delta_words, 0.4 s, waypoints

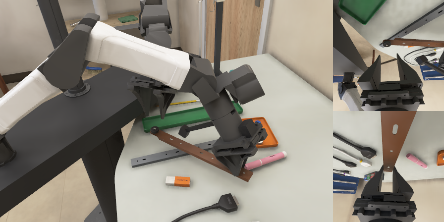R 130 486 408, 45 82 -36, 62 1 79, 26. L -64 431 569, -22 83 -52, 92 0 -39, 44. Camera 544, -5 60 80, 100 8 0

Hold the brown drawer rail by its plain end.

R right 0 close 10 L down 3 near 3 tipaway 0
